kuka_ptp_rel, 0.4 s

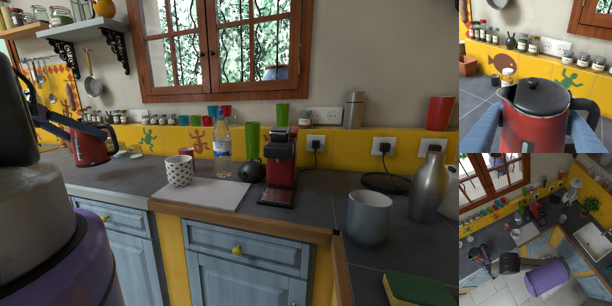R joints -64 39 121 55 -47 -20, 621 646 215, 81 30 -50, 36 -93 2, 131. Torso joints 264. Camera -69 -372 404, 89 35 -29, 36 -93 -5

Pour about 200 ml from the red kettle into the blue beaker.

PTP_REL {A1 -1.27, A2 -0.54, A3 -0.65, A4 12.07, A5 -6.17, A6 -11.38}
GRIP(121.4)
